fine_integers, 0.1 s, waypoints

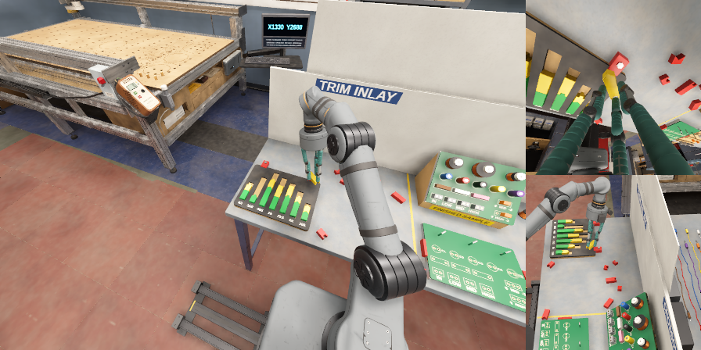R 565 180 63, -22 -25 -94, 96 -24 -16, 27. Base. Camera 12 196 680, 60 23 -77, 35 -94 0
56490,17975,6306,23685,19029,-5140,2678,0,0,0

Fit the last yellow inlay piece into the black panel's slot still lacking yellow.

50006,28870,6306,28166,13411,-5323,2393,4,60,-1
